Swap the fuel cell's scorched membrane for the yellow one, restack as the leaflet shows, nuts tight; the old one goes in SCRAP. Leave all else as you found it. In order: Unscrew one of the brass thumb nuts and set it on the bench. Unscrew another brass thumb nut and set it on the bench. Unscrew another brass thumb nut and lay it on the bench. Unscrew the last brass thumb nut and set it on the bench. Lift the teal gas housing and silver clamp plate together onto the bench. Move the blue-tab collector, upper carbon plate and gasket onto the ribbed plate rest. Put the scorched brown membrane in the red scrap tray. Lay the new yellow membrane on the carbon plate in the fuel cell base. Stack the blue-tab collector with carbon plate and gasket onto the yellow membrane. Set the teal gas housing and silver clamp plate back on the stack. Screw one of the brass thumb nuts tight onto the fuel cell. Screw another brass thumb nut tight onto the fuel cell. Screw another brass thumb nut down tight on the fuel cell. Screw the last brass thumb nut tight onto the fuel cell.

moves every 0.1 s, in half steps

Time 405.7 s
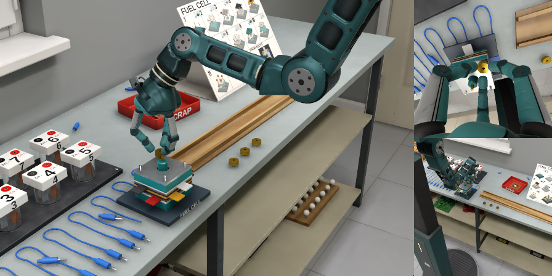C528 R472656533500600500598500520024t500479651i518510651m482510651e546601502

R502494501500420500500t500493501i507504501
R500498500500402500500t500495501m496502501
R499500502500394500500
R496500502500392500500m498501501
R494500501500392500500
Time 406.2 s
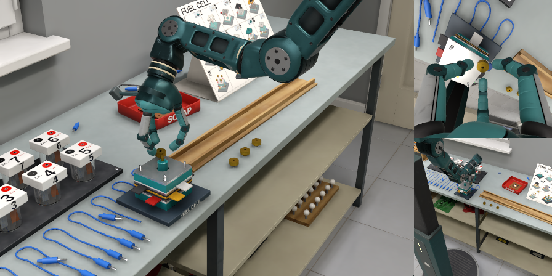C528 R472655533499600501546500589039t500472652i524514652m476514652e535593511

R494500501500394500500
R493500503501394498500
R493498503503392499500
R494498501502394501500
R496500500500394500500
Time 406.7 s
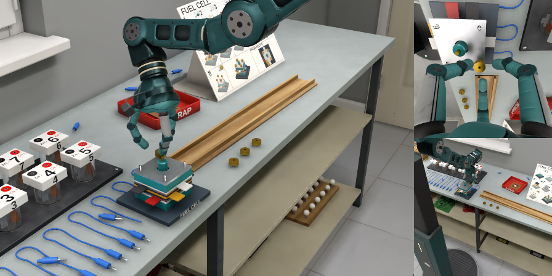C528 R471655534499600501457498590040t500472652i524514652m475514653e517578517

R497500501501394498500
R498498499501394498500
R502498497501392498500
R502500497503392499500
R505502496501394498500
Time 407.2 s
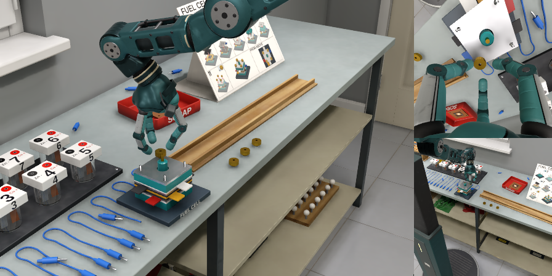C528 R470655534498600500401498511040t500472652i524514652m475514653e511575510

R507500497501394498500
R507500497501394498500
R509502496501392498500
R507500497501394498500
R507500497501394498500
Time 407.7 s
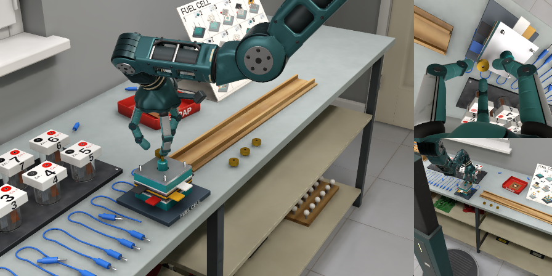C528 R472655533500600500447500415040t500472652i524514652m475514653e526591499

R504500498500394500500
R503500499500394500500
R502500501500392500500
R502502501500396500500
R500500500501412503500
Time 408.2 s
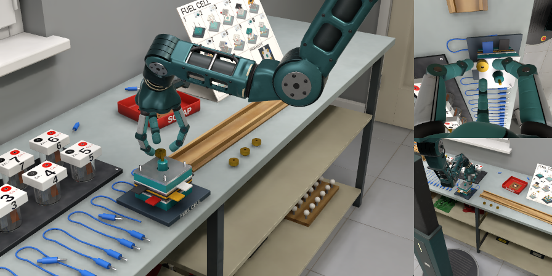C528 R472655533501600500543499410040t500472652i524514652m475514653e542600496

R500500500501432503500
R502500501500462500500
hold
hold
hold
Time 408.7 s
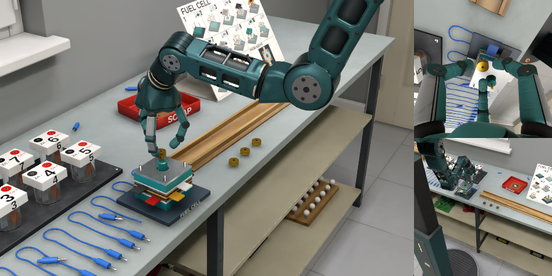C528 R472655533500600500570500428040t500472652i524514652m475514653e546602496

R500516500500500500500t500505501i496498501m506497500
R500528500t500510501i491495501m510494500
R500520500t500511500i490494500m510494499
R500506500500506500500t500513495i484491492m516491492
R500500500500528500500t500527484i467481475m533481475
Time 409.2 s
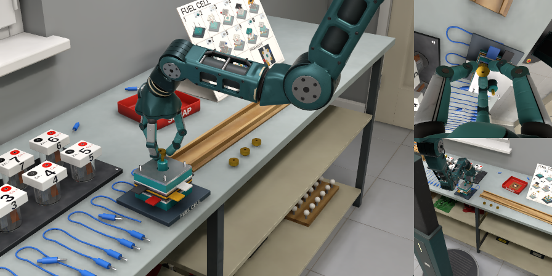C528 R472659533500600500569500427021t500481653i516509653m484509652e546602496

R500500500500554500500t500531479i463479468m538478468
R500498500500580500500t500537472i458476458m543475457
R500498500500600500500t500540468i455474450m545474449
R500498500501608498500t500540467i455474449m546474447
R501496498501608498500i455474448
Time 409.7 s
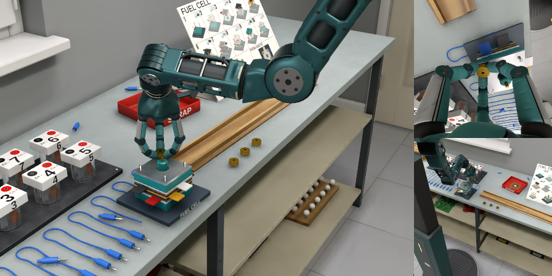C528 R472660533500600500498500400017t500483651i515508651m486508651e535597496

R501496498500608500500
R500496500500610500500
R500496500500610500500
R500496500501608503500
R498496499501608503500
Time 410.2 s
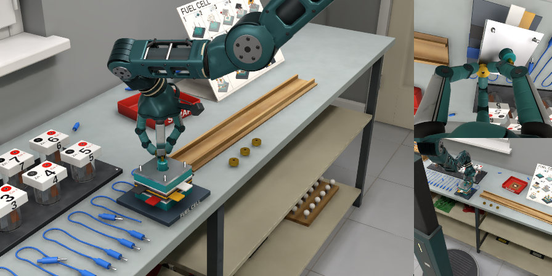C528 R472660533498600500413498450017t500484650i515508651m486508651e518584504

R500496500500608500500
R500496500500608500500
R500496500500608500500
R500496500499608502500
R500496500499608502500
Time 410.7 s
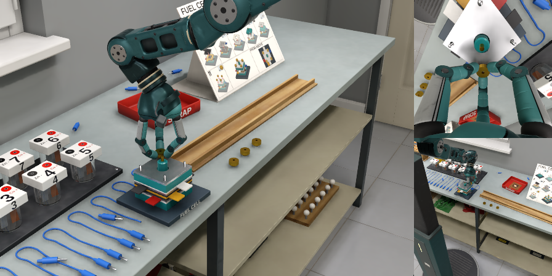C528 R472660533499600501408498539017t500484651i514508651m486508651e511572515

R500496500497608501500
R500496500497608501500
R500496500497608501500
R500496500497608501500
R500496500498608499500
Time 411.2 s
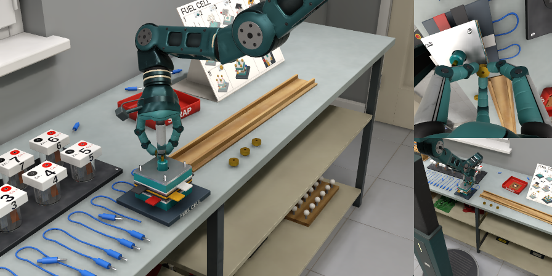C528 R472660533500600501486499599017t500483651i514508651m486508651e526586516

R500496500500608500500
R500496500500608500500
R502496501499608502500
R502496501501608503500
R500496500502604501500
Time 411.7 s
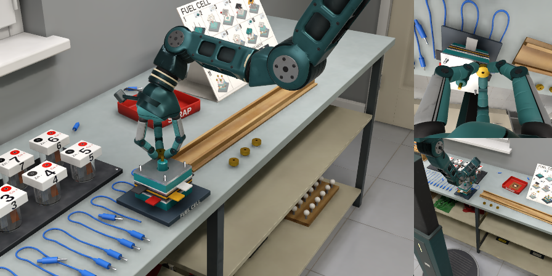C528 R472660533500600500583500555017t500483651i514508651m486508651e542598506

R500496500500590500500
R500494500499568502500
R500494500502540501500
R500494500502514501500
hold
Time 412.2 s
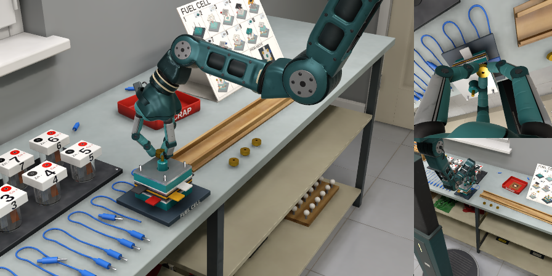C528 R472660533500600500600500505017t500484650i514508651m486508651e547601500

hold
Rt500522487i471484479m529483478
Rt500501500i499500500m501500500
R500496500t500499500i501500500m499500500
R500496500t500499500
R501490498500494500500t500499499i501500499m500500499
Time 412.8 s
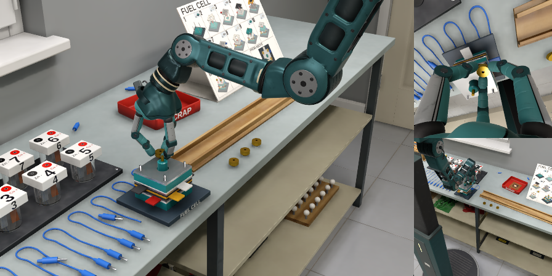C528 R472659533499600500600501506022t500481651i517510652m483510652e547601500

R501482498500484500500t500498499i501501499m499500499
R502482501500466500500t500492500i507504500m493504500
R503488499499444497500t500492501
R503496499499418497500
R500500500498402499500t500497501i503502501m497502501
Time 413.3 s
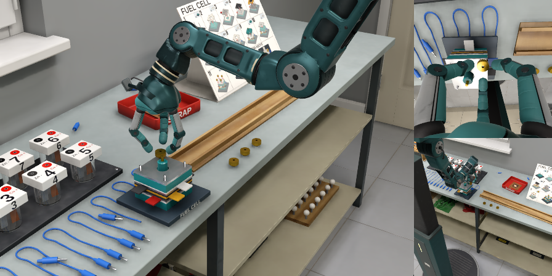C528 R473655533500600500592500539036t500474651i523513652m477513652e543599505

R497500501500394500500
R496500502500394500500
R496500502500394500500
R494498501500392500500
R493498503500392500500
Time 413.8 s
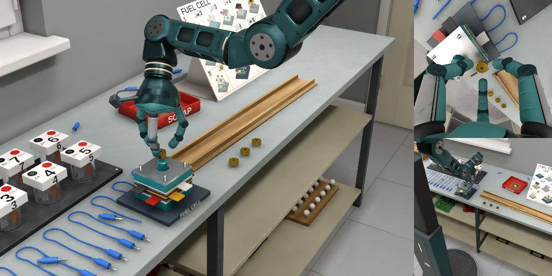C528 R472656534500600501506499600040t500472652i525514652m475514653e528588515

R493498503500394500500
R494500501502394501500
R496500500502392501500
R497500498501392498500
R498498499501392498500
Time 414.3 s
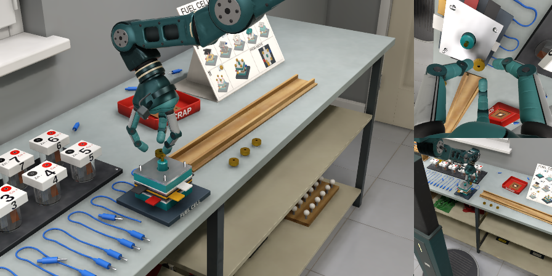C528 R470656534498600501419498558040t500472652i525514652m475514653e511571516

R501498498501392498500
R504500498501394498500
R505500496501394498500
R507500497503394499500
R507502497503394499500
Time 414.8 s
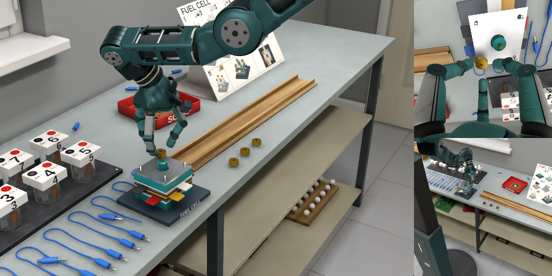C528 R471655534498600500408499461040t500472652i525514652m475514653e516582505

R508502495501394498500
R507500497501392498500
R506500499501392498500
R504500498501392498500
R503500499500394500500
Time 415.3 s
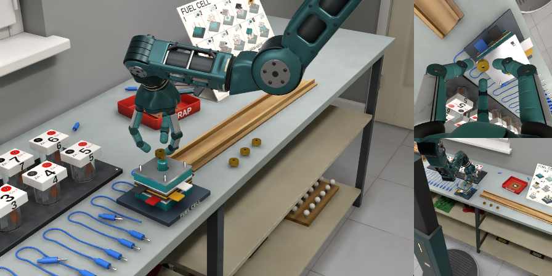C528 R472655533500600500485500401040t500472652i525514652m475514653e533596497

R503500499500394500500
R502500501500396500500
R500500500500412500500
R499500502502432501500
R501502503501462503500
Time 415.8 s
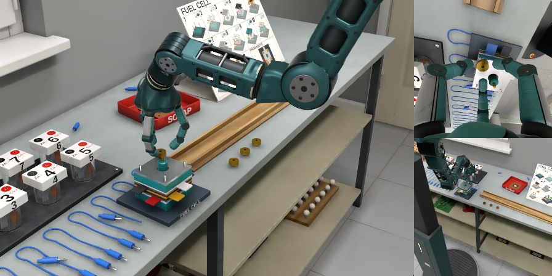C528 R472655533500600500562500421040t500472652i525514652m475514653e545602496

R502500501499488502500
hold
hold
R501518498t500502500i498499500m503498500
R501532498t500507500i493496500m508496500
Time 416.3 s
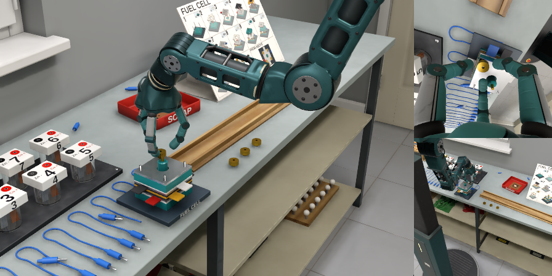C528 R472657533499600500570500428040t500472652i524514652m476514653e546602496

R500524500t500511500i490494500m510494500
R499506502501506498500t500503500i498499499m502499499
R499500502501528498500t500505499i493496497m508496497
R501500498500554500500t500509495i487493493m514492492
R501500498500580500500t500513494i484491492m517490491
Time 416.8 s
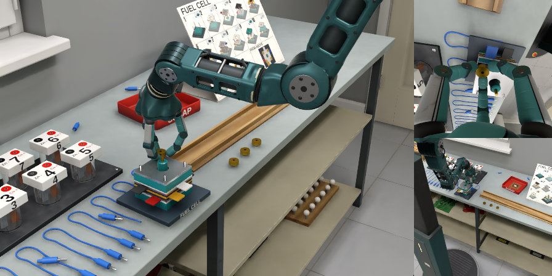C528 R472660533500600500558500419022t500480652i516509651m483510652e544601495

R500498500500598500500t500510496i488493495m513492494
R500498500500606500500t500511495i487493493m515491492
R500498500500610500500t500513494i485491492m517490491
R500498500500608500500t500515493i483490490m519489489
R500498500500608500500m520488488
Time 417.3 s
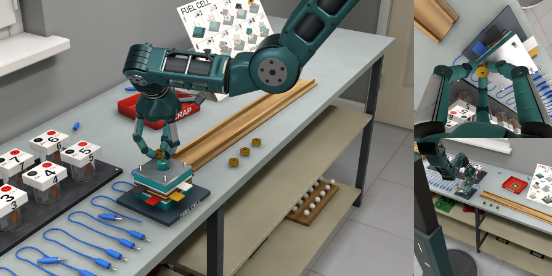C528 R472660533499600500459500409019t500481651i514508651m485509652e528593498

R500498500500608500500
R500498500500608500500
R498500499499608502500t500512494i484490490m519488488
R500500500502610501500t500510495i485491491m516490490
R500500500500610500500t500512494i483490490m518489489
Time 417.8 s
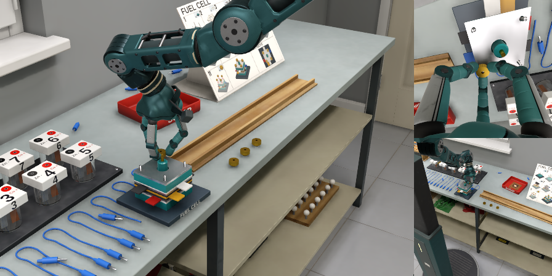C528 R472660533498600501401498488019t500482651i515509651m485509652e513578508

R500498500499608502500t500514493i481489488m520488487
R502498501499608502500
R502500501497608501500
R500500500497608501500t500509496i488493493m514491492
R500500500497608501500t500510495i486491491m516490491
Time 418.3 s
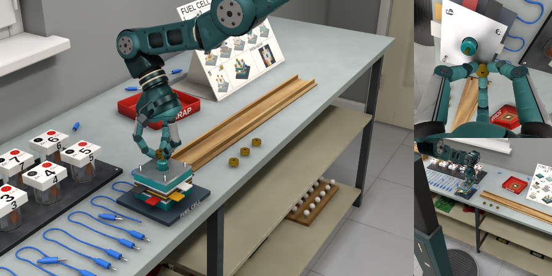C528 R472660533499600501439498579019t500482651i515509651m485509652e515576517

R501500498497610501500i487492492m515491491
R501500498498608499500t500509496i487492493m514491492
R501500498498608499500m514491492
R501500498500608500500i487492493m514491492
R501500498500610500500m514491492
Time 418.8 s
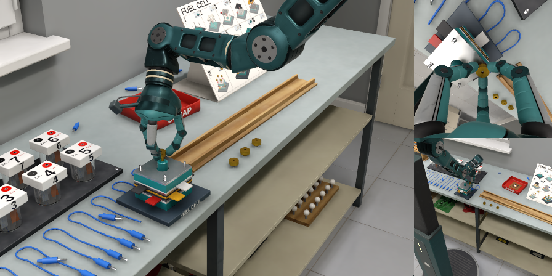C528 R472660533500600501536499593019t500482651i515509651m485509652e532591512

R501500498499610502500m514491492
R501500498499608502500t500511495i485491491m516490491
R501500498500604500500t500512494i483490489m518489489
R501500498500590500500t500514493i481489488m520488487
R499498497502570501500
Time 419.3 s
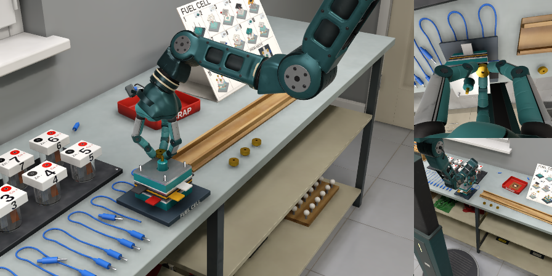C528 R472660533500600499597500523019t500482651i515509651m485509652e546601502

R498498499503538499500
R498498499503512499500m519488488
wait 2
Rt500507497i490494495m510494495
R500498500t500499500i499500500m501500500
Ri501500500m499500500
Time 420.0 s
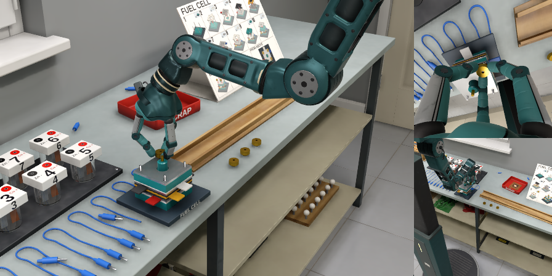C528 R472660533499600500600501506019t500482651i515509651m485509652e547602500

R500498500t500498500i501501500m499501500
R500490500501494498500i501501499m499501499
R500480500501484498500t500498499i502501499m498501499
R500480500500466500500t500493500i507504500m493504500
R502486501498444499500t500493501m493504501
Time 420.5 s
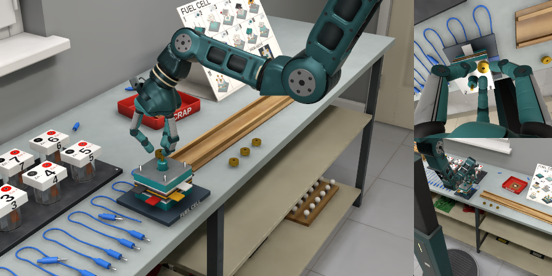C528 R472656533500600501598500519028t500477651i519511651m481511651e546601501

R502494501498418499500
R499498502500402500500t500497501m497502501
R497500501500394500500
R496500502500392500500
R496500502500394500500
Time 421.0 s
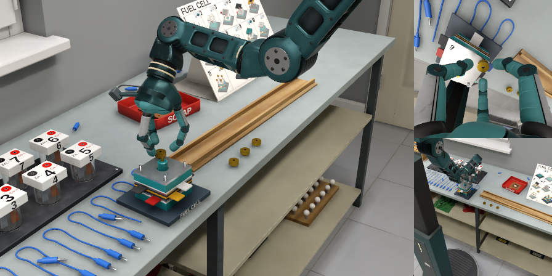C528 R472656533500600501546500589040t500471652i525514652m476514653e535593511

R496500502500394500500
R493498503500392500500
R492498502502392501500
R494500501502394501500
R496500500501394498500
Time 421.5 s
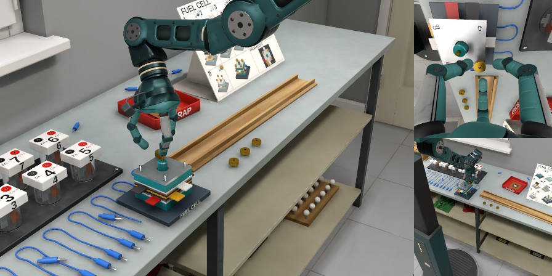C528 R471656534498600501448498586041t500471652i525514652m475514653e517578517

R496498500501394498500
R498498499503392499500
R501500498503392499500
R504500498501394498500
R507500497501394498500
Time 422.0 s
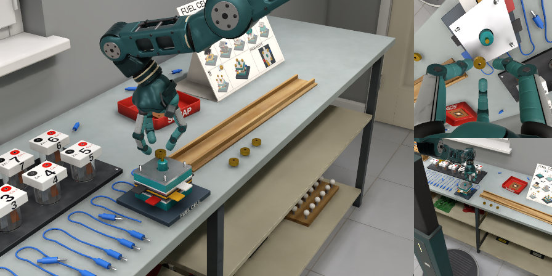C528 R470655534498600500400498501041t500471652i525514652m475514653e511575510

R507502497501394498500
R507502497501394498500
R508500495501392498500
R508500495501394498500
R507500497501394498500
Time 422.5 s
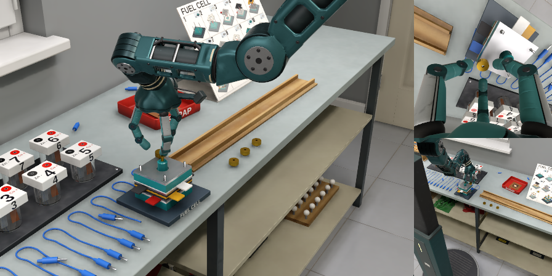C528 R472655533499600499438499421041t500471652i525514652m475514653e526591499

R504500498501392498500
R503500499500394500500
R502502501500394500500
R502502501500396500500
R500500500499412502500
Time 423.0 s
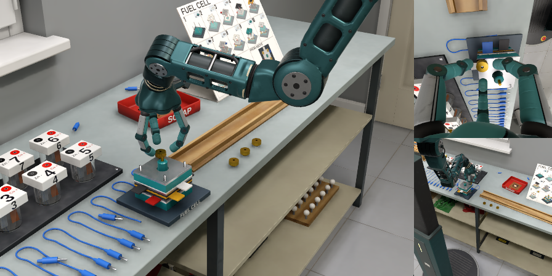C528 R473656533501600500543499410041t500471652i525514652m475514653e542600496

R499500502501432503500
R501500503502462501500
R500500500500486500500
hold
hold
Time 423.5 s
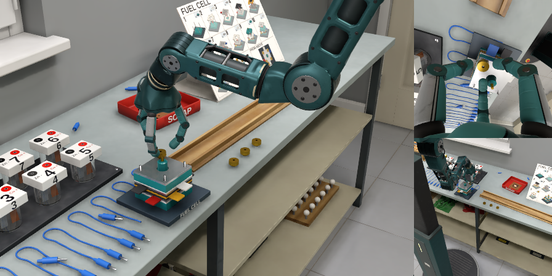C528 R472655533500600500570500429041t500471652i525514652m475514653e546602496

R502516501t500503500i499499501m503498500
R502530501t500508500i494496501m508495500
R502522501500502500500t500512500i490494500m510494500
R500508500500506500500t500502500i497498499m503498499
R500502500500528500500t500507497i490494495m510494495
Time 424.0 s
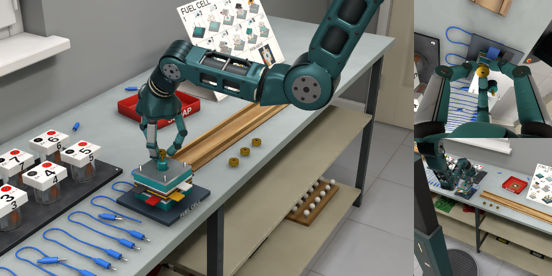C528 R472660533500600500569500428024t500480653i518511653m483510653e546602496

R501500498500556500500t500512494i485492492m516491491
R498498499500582500500t500508497i491495496m511494495
R498498499500600500500t500509497i491495497m511493495
R500498500500610500500t500511496i489494495m513492494
R499498502500612500500t500513494i487492493m515491492
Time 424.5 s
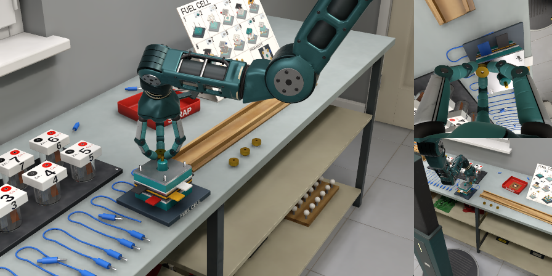C528 R472660533500600499508499400020t500481652i515509651m485509652e535597496

R500498500501612498500
R500498500500612500500t500514493i485491491m518490489
R500500500499610502500t500515493i483490490m520488488
R500498500500608500500t500516492i482489489m520488487
R497500498500594500500t500513493
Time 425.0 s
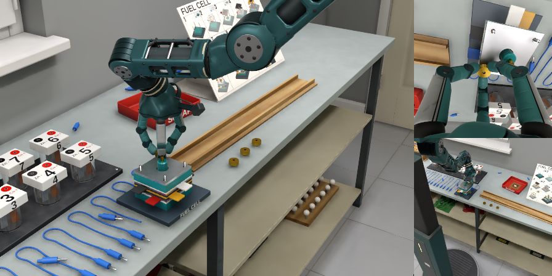C528 R473659533499600499412498452019t500485651i516509652m483510652e518584504

R495502497503572499500t500511494i480489487m523487486
R496500500502542501500
hold
hold
Rt500519490i475487483m526485482
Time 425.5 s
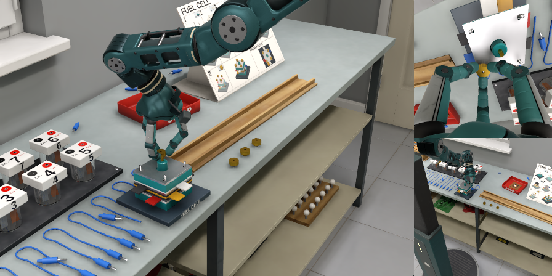C528 R472660533499600501401499484018t500483651i515509651m485509652e513578508

R500500500500504500500t500531479i462479465m540477463
R500500500500516500500t500540468i455474448m547473445
R500500500500526500500i455474447
R500498500499530502500
R500498500499530502500i455475448
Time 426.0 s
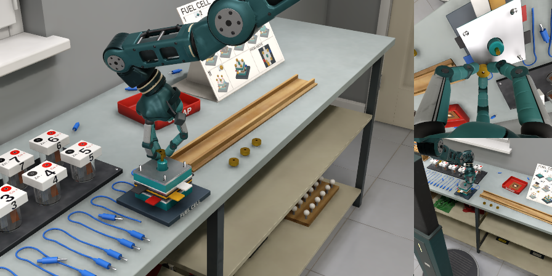C528 R472660533499600501400499497017t500484650i514508650m485508651e512576510

R500498500500520500500i455475448
hold
hold
hold
hold
hold
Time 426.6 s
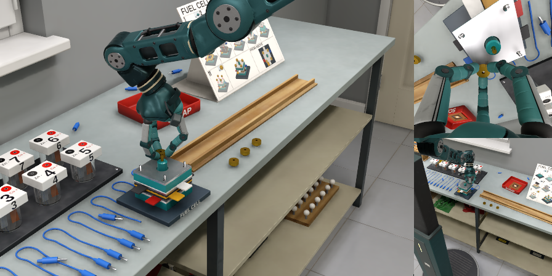C528 R472660533499600501400499508017t500484650i515508650m485509651e511575511

R497496501
hold
hold
R497496501499516502500t500538470i454475448m547474445
R497496501499528502500i454475448
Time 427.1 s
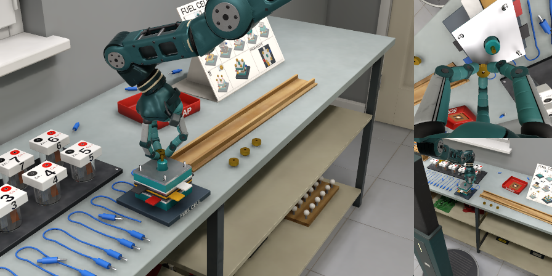C528 R472660533499600501401499512017t500484650i514508650m485508651e511574511

R499496502500520500500i454475448
R500496500500508500500i454475448
Ri454475448
Ri454475448m547474444
R499496502500504500500i454475448m547474444
